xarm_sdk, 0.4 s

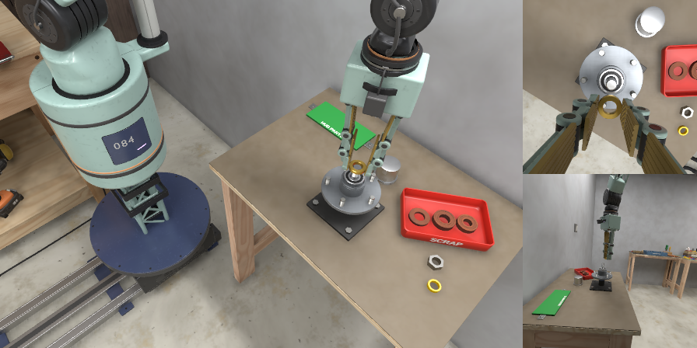R 688 289 213, 1 -1 -100, 89 46 1, 34. Base. Camera 947 -194 805, -48 40 -78, 65 76 0
arm.set_servo_cartesian([687.7, 288.9, 213.4, 179.5, 0.8, 117.3])
arm.set_gripper_position(165)
base.move(0.0, 0.0, 0.0)

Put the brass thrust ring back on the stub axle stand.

arm.set_servo_cartesian([674.5, 313.5, 201.0, 179.9, 0.1, 117.4])
arm.set_gripper_position(2)
base.move(0.0, -0.2, 0.0)
